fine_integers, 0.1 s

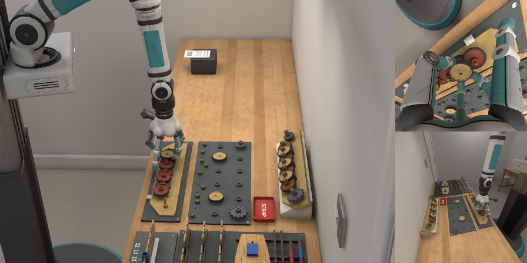R 437 -71 51, 0 0 -100, 97 -25 0, 45, tips 0 -30 145, 98 -32 141, 18 25 145, -19 25 146, -90 -29 145. Base. Camera 293 -1779 1173, 12 84 -52, 99 -17 -4
43736,-7108,5072,-24790,-19266,37,4510,0,-3006,14494,9831,-3178,14116,1768,2463,14535,-1870,2507,14595,-8954,-2919,14525,0,0,0

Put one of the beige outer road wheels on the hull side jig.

43713,-7113,4554,-24787,-19266,26,2999,0,-805,13392,10014,-3227,14054,414,928,13632,-417,620,13490,-8942,-2925,14532,-5,4,1
